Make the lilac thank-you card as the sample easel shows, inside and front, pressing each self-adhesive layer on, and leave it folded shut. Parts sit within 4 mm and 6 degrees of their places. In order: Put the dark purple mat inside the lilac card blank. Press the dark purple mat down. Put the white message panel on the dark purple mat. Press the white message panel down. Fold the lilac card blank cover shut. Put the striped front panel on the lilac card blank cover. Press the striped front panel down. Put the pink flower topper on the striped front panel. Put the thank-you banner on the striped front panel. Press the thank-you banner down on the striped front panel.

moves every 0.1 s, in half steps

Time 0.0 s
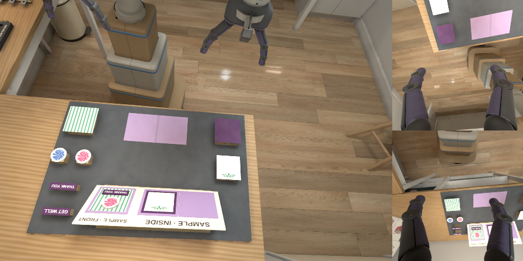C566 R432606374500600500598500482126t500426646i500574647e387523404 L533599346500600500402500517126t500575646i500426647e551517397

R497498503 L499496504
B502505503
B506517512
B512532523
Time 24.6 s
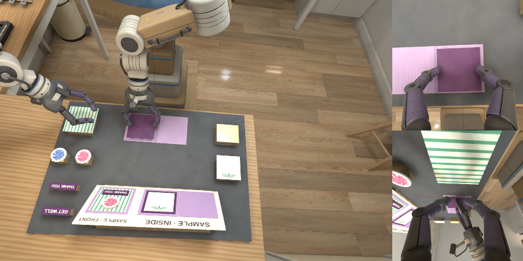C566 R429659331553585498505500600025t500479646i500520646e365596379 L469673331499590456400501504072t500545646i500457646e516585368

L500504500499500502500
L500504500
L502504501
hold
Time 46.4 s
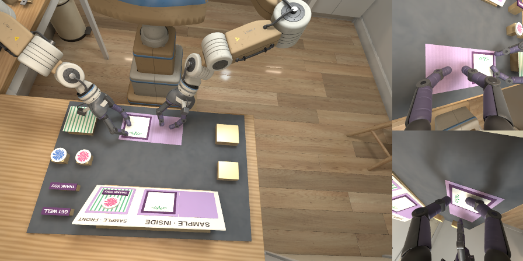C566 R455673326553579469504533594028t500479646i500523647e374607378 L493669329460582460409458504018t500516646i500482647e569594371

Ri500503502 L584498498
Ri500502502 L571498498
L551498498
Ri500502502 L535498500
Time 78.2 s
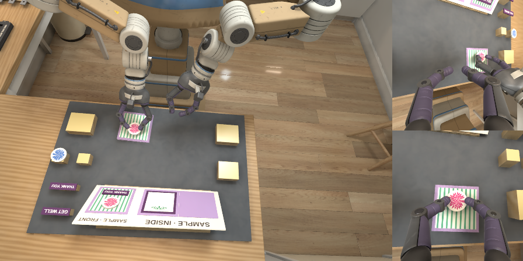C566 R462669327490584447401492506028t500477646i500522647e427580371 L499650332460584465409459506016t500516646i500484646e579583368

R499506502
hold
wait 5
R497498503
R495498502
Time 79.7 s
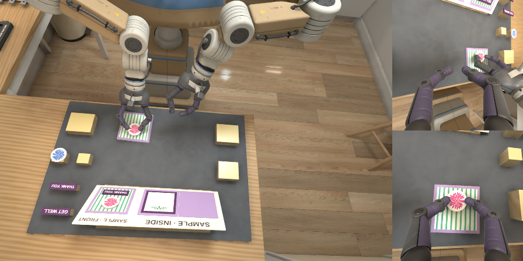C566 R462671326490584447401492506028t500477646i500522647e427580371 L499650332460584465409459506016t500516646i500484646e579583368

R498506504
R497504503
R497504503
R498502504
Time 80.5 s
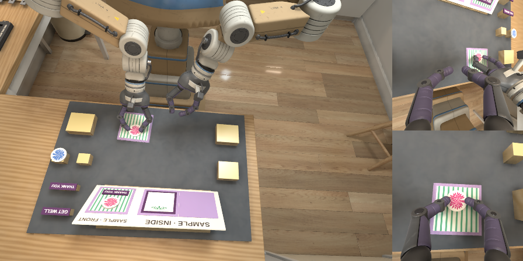C566 R462673327491584447400493506028t500477646i500522647e426582370 L499650332460584465409459506016t500516646i500484646e579583368

R497502503
Rt500505499i500492498
Rt500506498i500491497
Rt500507498i500489497
Rt500508498i500488496
Ri500487496
Rt500509497
R497498503t500502499i500494498
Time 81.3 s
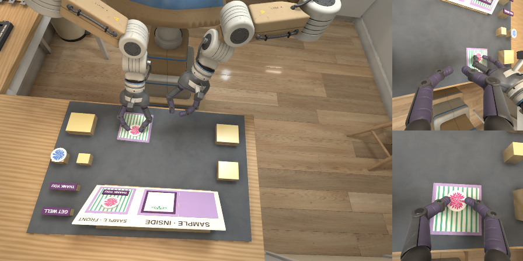C566 R462673327491584447400493506028t500477646i500522647e426583370 L499650332460584465409459506016t500516646i500484646e579583368

R497494503t500489500i500510500
R499492502t500480500i500521500
R499492502t500478500i500523500
Ri500516500
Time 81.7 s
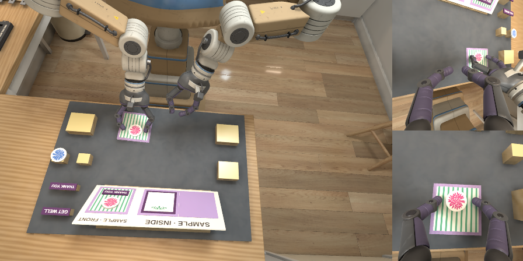C566 R462673327491584447400493506065t500458646i500540647e426582370 L499650332460584465409459506016t500516646i500484646e579583368

R498492504t500495500i500507500
R497478501i500502500
R493462497
R478458481498500499500
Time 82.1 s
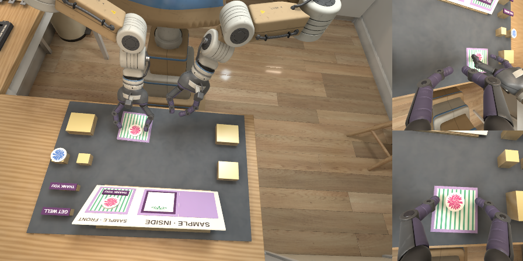C566 R461668326491584447400493506071t500455646i500543647e425579371 L499650332460584465409459506016t500516646i500484646e579583368

R459462460496500498500
R443472442495500498500
R433478433495500498500
R430482430495498498500
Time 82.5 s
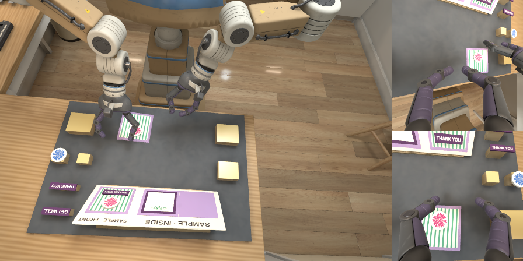C566 R450663313492583444400495506071t500455646i500543647e415576370 L499650332460584465409459506016t500516646i500484646e579583368

R432480431493498497500
R429480429493498497500
R430482430493498497500
R432482431493498497500
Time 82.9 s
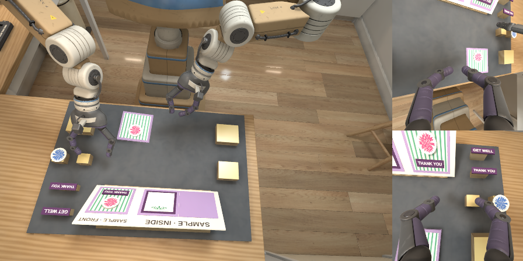C566 R435659298494580441400497505071t500455646i500543647e404576371 L499650332460584465409459506016t500516646i500484646e579583368

R432482431493498497500
R432480431493498497500
R431482433493500497500
R441488441493500497500
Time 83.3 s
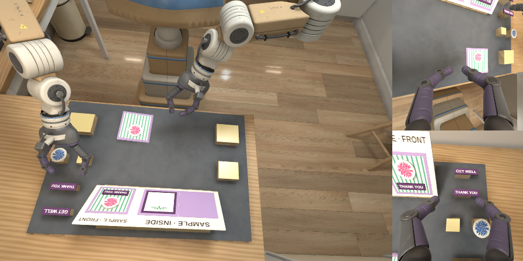C566 R421656283496578437400499505071t500455646i500543647e400578372 L499650332460585465409459506016t500516646i500484646e579583368

R451496452495500498500
R468508468
R483518484
R493516495
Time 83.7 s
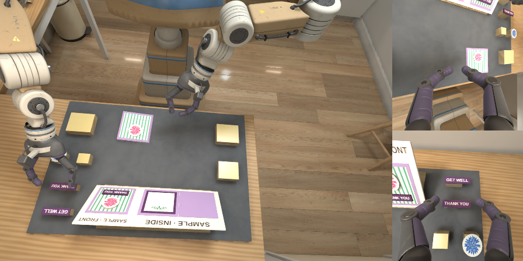C566 R416658277497577436400500504071t500455646i500543647e401583371 L499650332460585465409459506016t500516646i500484646e579583368

R497510501498500499500
R500504504
hold
hold
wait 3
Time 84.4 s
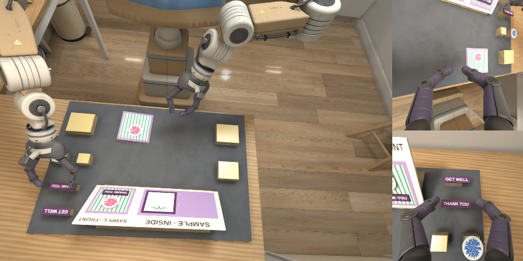C566 R415660276498577436400500504071t500455646i500543647e401584371 L499650332460585465409459506016t500516646i500484646e579583368

hold
R502496505
hold
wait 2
R501514507
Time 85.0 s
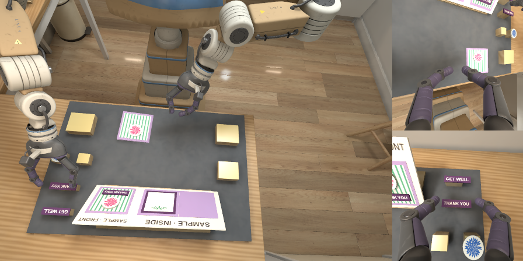C566 R416660276498577436400500504071t500455646i500543647e401584371 L499650332460585465409459506016t500516646i500484646e579583368

R501528507499500502500
R501530507
R502520505
R502514505
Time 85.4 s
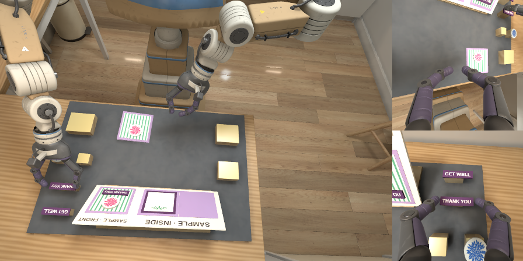C566 R416665277497576436400500504071t500455646i500543647e402588371 L499650332460585465409459506016t500516646i500484646e579583368

R500506504
R500502504
R500500504
hold
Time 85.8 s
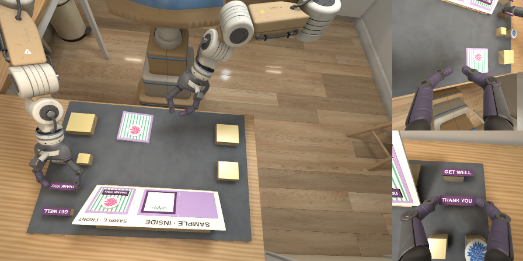C566 R416668277497576435400500504071t500455646i500543647e402589371 L499650332460585465409459506016t500516646i500484646e579583368

hold
hold
Rt500512500i500488500
R500498504
Rt500508500i500488500
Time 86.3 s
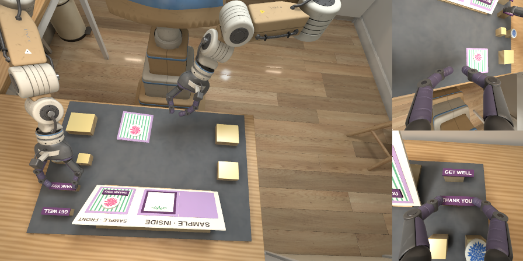C566 R416667277497576435400500504056t500464646i500537647e402589371 L499650332460584465409459506016t500516646i500484646e579583368

Ri500495499
Rt500505499i500490498
Rt500508498i500486497
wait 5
R500498504
hold
hold
R500496504
hold
R500494504
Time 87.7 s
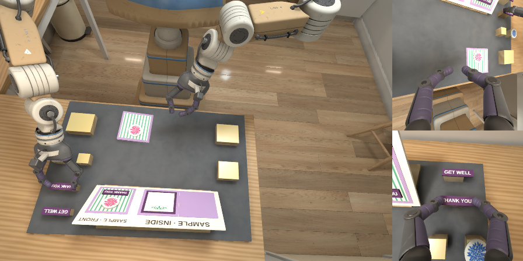C566 R416667277497576436400499504055t500464646i500536647e402589371 L499650332460585465409459506016t500516646i500484646e579583368

R502490505
R500488504
R499486502
R499484502
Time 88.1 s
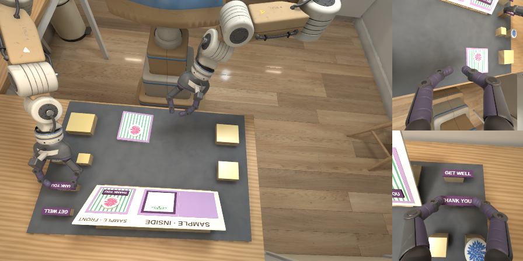C566 R416666277497576436400500504055t500464646i500536647e402588371 L499650332460585465409459506016t500516646i500484646e579583368

R500480504
R500478504
R500478504
R500482504
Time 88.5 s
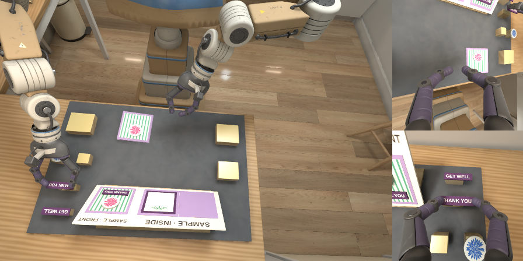C566 R416663277497576435400500504055t500464646i500536647e401585371 L499650332460585465409459506016t500516646i500484646e579583368

R498484504
hold
R500494504
R500496504
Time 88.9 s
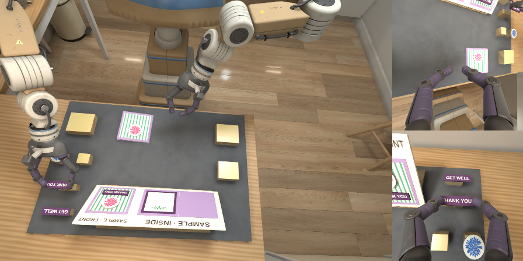C566 R416661277497576435400500504055t500464646i500536647e401584371 L499650332460585465409459506016t500516646i500484646e579583368

hold
hold
R512496518
R526498535502500501500
R539498555501500503500
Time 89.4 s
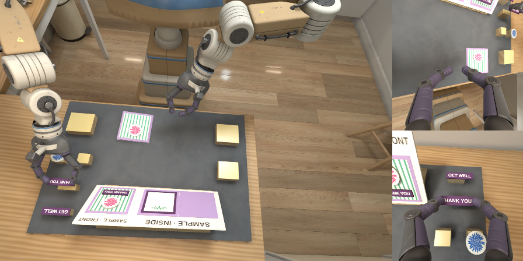C566 R418661280497577436400500504055t500464646i500536647e399583371 L499650332460585465409459506016t500516646i500484646e579583368

R549498567
R556498577500500504500e495490502
R562500582500502504500e510494498
R565502585
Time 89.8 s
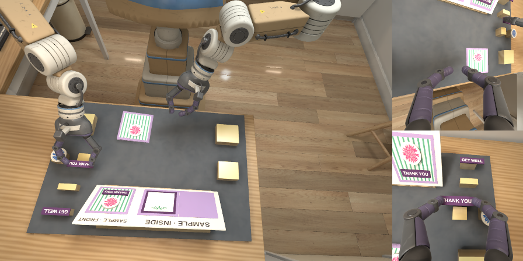C566 R429661295495576436400497505055t500464646i500536647e397579372 L499650332460585465409459506016t500516646i500484646e579583368

R565500586501502503500
R565500585502502505500
R565500585
R565502585500502504500
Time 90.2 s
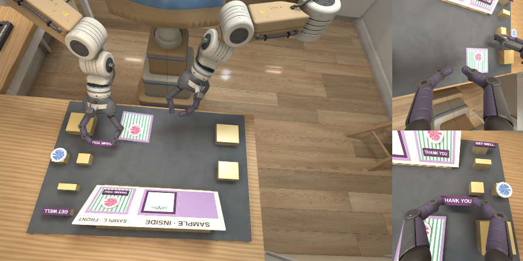C566 R441661310492576436400495506055t500464646i500536647e405578371 L499650332460585465409459506016t500516646i500484646e579583368

R564504583500502504500
R564508583e592490499
R563514585503502503500e608476508
R553518574e595488511
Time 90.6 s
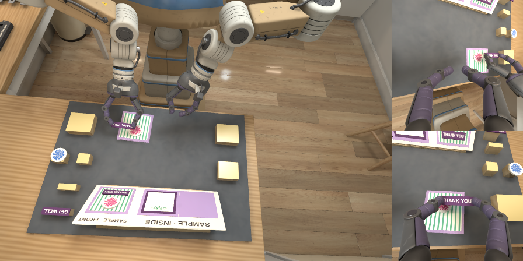C566 R456664329490576436400493506055t500464646i500536647e423576371 L499650332460585465409459506016t500516646i500484646e579583368

R542524558e578506512
R527526543500500500500e558504512
R518522528
R509514515
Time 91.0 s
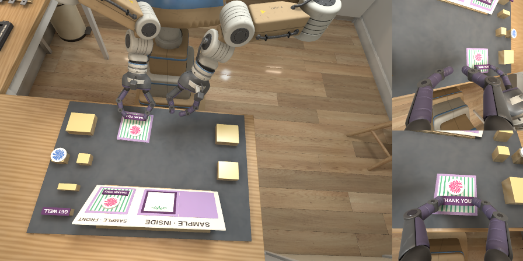C566 R463669338490576436401492506055t500464646i500536647e436576373 L499650332460584465409459506016t500516646i500484646e579583368

R501510507
R498504504
hold
hold
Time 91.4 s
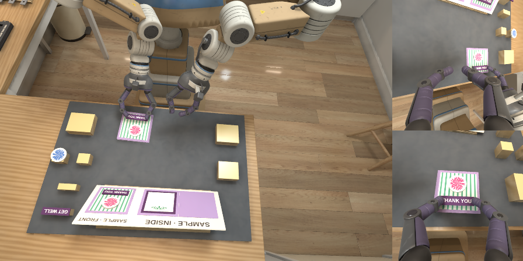C566 R463670339490576436401492506055t500464646i500536647e437578373 L499650332460584465409459506016t500516646i500484646e579583368

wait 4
R497500501
R496500500
hold
hold
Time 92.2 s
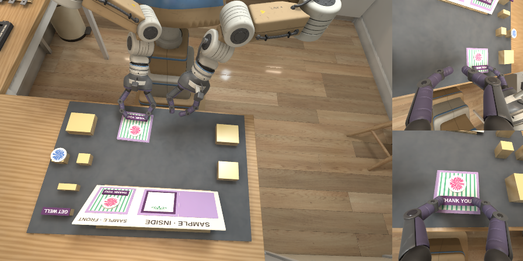C566 R463671338490576436401492506055t500464646i500536647e437578373 L499650332460584465409459506016t500516646i500484646e579583368

hold
R498500504
R498504504
R498506504
R497504501
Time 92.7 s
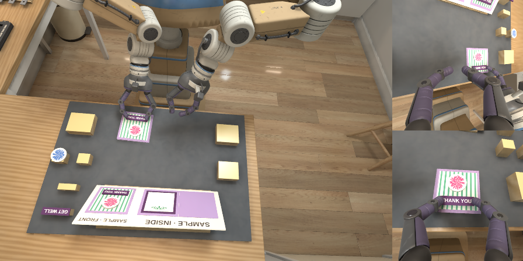C566 R463672338490576436401492506055t500464646i500536647e437579373 L499650332460584465409459506016t500516646i500484646e579583368

R497502501
R497502501
R498504504
R498504504
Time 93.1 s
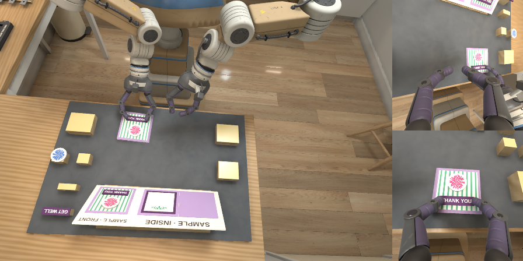C566 R463673338490576436401492506055t500464646i500536647e437580373 L499650332460584465409459506016t500516646i500484646e579583368

R497504503
R497504503
R497504503500502500500
hold
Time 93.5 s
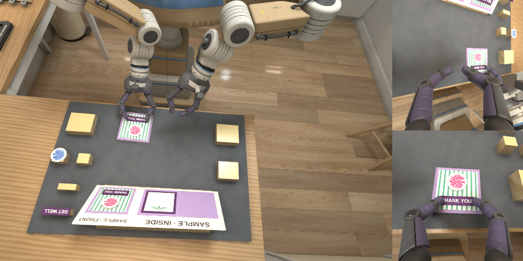C566 R463674338490576436401492507055t500464646i500536647e437581373 L499650332460584465409459506016t500516646i500484646e579583368

hold
R497498503t500508499
R497494503t500504500i500491499
Rt500497501i500501500
R499494502t500493500i500507500
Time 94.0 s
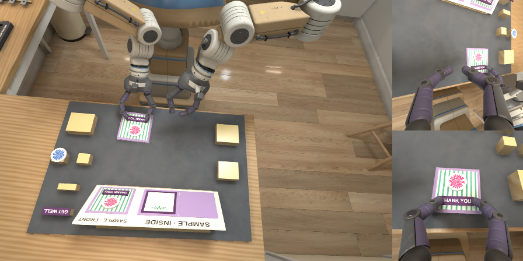C566 R462673338490576436401492507055t500463646i500535647e437580373 L499650332460584465409459506016t500516646i500484646e579583368

Rt500492500i500509500
R499492502t500492500
R498476504t500497500i500504500
R494454504i500501500
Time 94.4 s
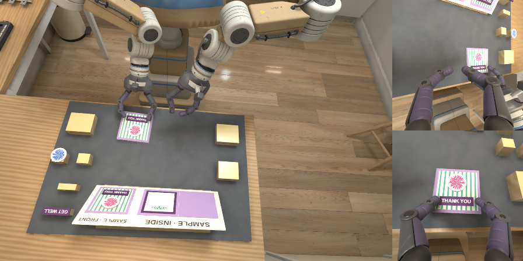C566 R463672338489576436401492507071t500455646i500543647e437579373 L499650332460584465409459506016t500516646i500484646e579583368

R476436505t500501500
R454428510e464422508
R431430513e450414513
R414434517e441410520
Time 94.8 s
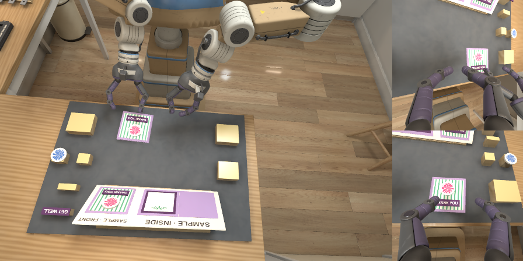C566 R455658340490576436401492507071t500455646i500543647e430564375 L499650332459584465409459506016t500516646i500484646e579583368

R418444517e437428518
R434456515e443452516
R455470508e454472510
R471480507
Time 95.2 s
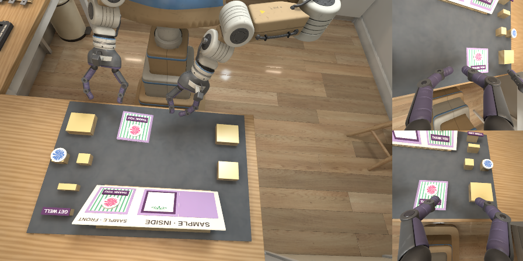C566 R441649342490576436401492507071t500455646i500543647e419553378 L499650332460585465409459506016t500516646i500484646e579583368

R485488504
hold
hold
hold
hold
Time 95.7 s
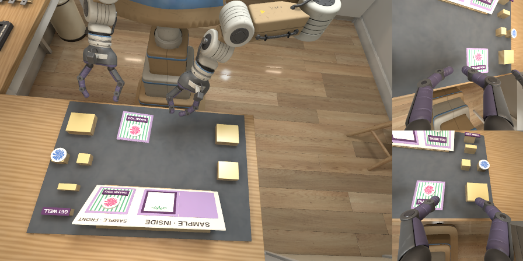C566 R439648342489576436401492507071t500455646i500543647e417551379 L499650332460585465409459506016t500516646i500484646e579583368

hold
hold
R501498503
hold
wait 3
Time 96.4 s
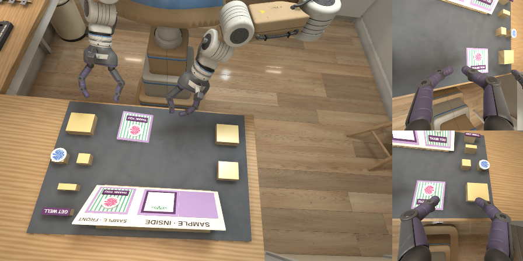C566 R439648342489576436401492507071t500455646i500543647e417551379 L499650332460584465409459506016t500516646i500484646e579583368

hold
hold
hold
hold
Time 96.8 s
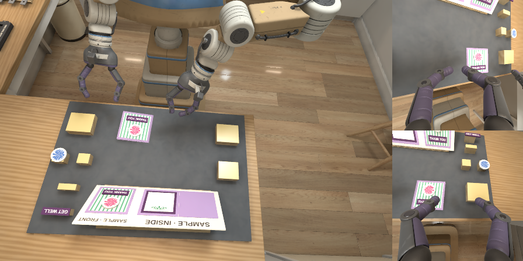C566 R439648342489576436401492507071t500455646i500543647e417551379 L499650332460584465409459506016t500516646i500484646e579583368

done
